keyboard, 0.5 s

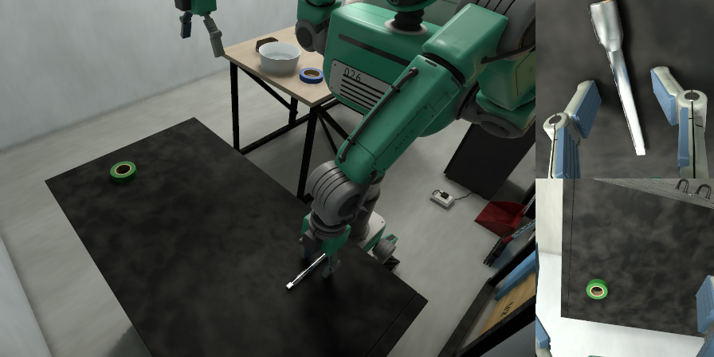R -143 330 772, 0 100 0, 68 0 -73, 116. L 126 597 362, 0 100 0, 67 0 -74, 46. Base. Camera 1510, 3 70 71, 100 -4 0

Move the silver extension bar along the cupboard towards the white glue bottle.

L> d1 r42
